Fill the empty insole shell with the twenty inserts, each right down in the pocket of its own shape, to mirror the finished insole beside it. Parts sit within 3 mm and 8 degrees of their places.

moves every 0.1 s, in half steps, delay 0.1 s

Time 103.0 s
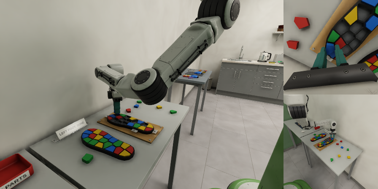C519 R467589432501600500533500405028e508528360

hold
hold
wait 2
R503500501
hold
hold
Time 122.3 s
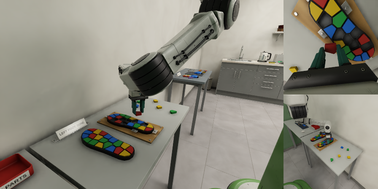C519 R499585424500600500414500449036e510515342

R531510441499416498500
R526514448500430500500
R518516462500450500500
R510510481500474500500
hold
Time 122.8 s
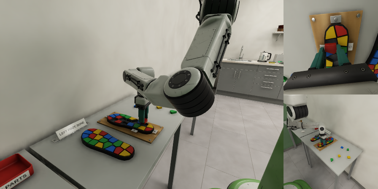C519 R505588410500600501463500407036e531523331

hold
R500500500497500499500
hold
R500500500500500500500
R500502500
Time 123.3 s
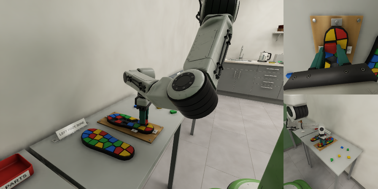C519 R506589409500600499467500405036e532523331

R502504499
R502508499
R502512499
R500514500
R500512500
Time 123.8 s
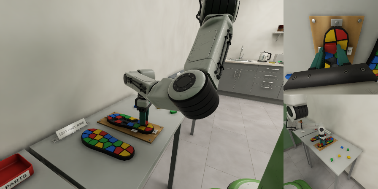C519 R506591409500600500467500406036e533524331

R500508500
hold
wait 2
R500500500500500500510
R500500500500500500505
hold
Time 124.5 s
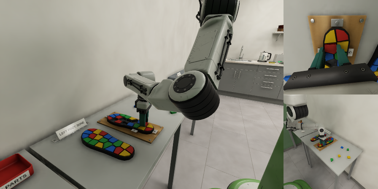C519 R506593409500600500467500406036e533524331

hold
hold
hold
R500492500
R500480500
R511474512500502500504
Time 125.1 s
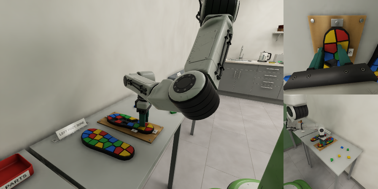C519 R506592409500600500467500406041e533524331

R532476532500504500500
R557480555500506500500
R575484575500508500500
R586488585500510500500
R589492587500512500500
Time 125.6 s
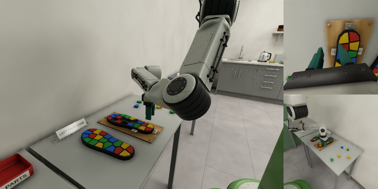C519 R516587419500600500463500407045e530528337

R588496588500512500500
R587500588500510500500e465542601
R589506587500510500500e445526610
R588510585500510500500e471532614
R579518577500510500500
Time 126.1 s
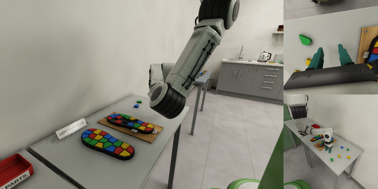C519 R539586442500600500455500411045e522540362

R561530562500508500500
R538530538
R517516518502502499500
hold
hold
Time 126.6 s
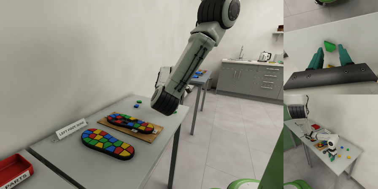C519 R553592455500600500450500414045e525548378

hold
R499518498
R499534498500500500460
R500528500500500500460
R500508500500500500460
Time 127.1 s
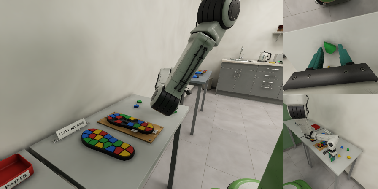C519 R553596455500600500449500414045e525547377

hold
R500498500500500500460
R500500500
R500496500
R500476500
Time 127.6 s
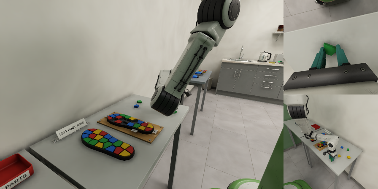C519 R553597455500600500449500414033e525547377

R496456498500498500500
R473450481500486500500e480484486
R446456462500474500500e445456465
R416470442500462500500e441440433
R400480430500454500500e470444407
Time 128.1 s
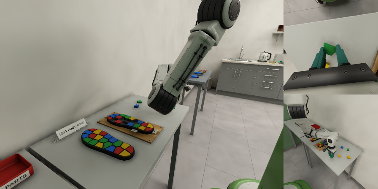C519 R547587451500600500458500409033e520543374

R392490424500450500500
R392494424500450500500
R389500423500450500500
R389504423500450500500
R389508423498448501500
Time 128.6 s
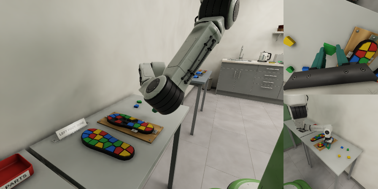C519 R520585432500600500500500400033e519531349

R394512427498450501500
R412518440500460500500
R437520455501472502500
R467512475499484503500
R489504493
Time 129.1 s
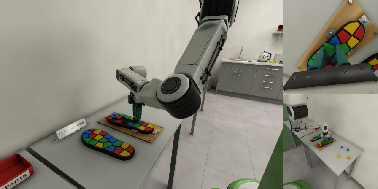C519 R495588415500600500538500408033e527528339

R498500501500500500500
hold
hold
R503502501
R501506502
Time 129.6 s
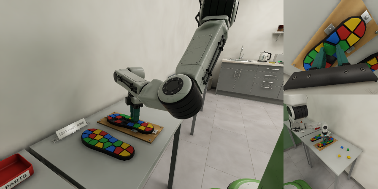C519 R494589414500600500541500409033e527528338

R501512502
R501514502
R500514500
R500510500
R500506500
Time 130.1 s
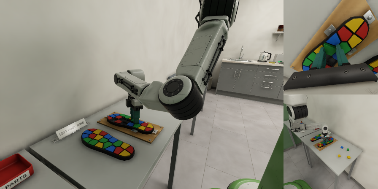C519 R494592415500600500540500409033e528529339

hold
hold
hold
R500500500500500500510
R500500500500500500506
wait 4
